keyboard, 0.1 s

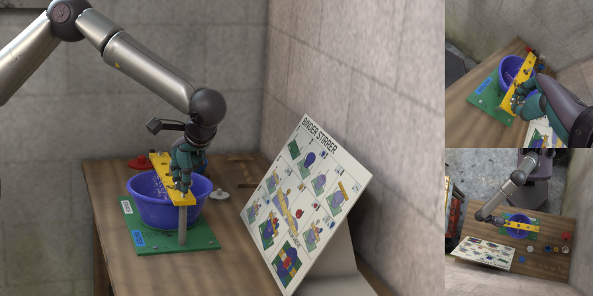R -61 592 1490, 1 100 2, -32 -1 95, 9, tips 16 33 124, 24 56 126, 6 57 126, -10 42 56, -22 41 51. Base. Camera 746, 1 32 95, 100 -4 0

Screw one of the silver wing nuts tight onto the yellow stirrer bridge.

> f1 x9
